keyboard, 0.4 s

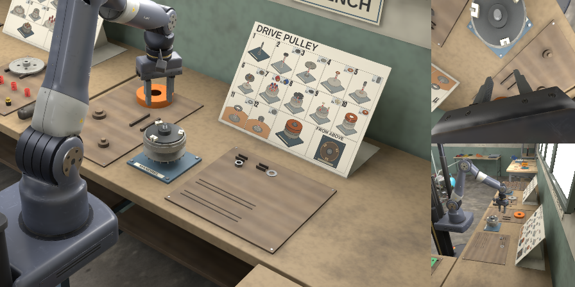R -107 877 1561, 0 100 0, -91 0 -41, 48. Base. Camera 1000, 3 54 84, 100 -5 0

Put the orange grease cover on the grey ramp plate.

> a9 f17 w118 z54
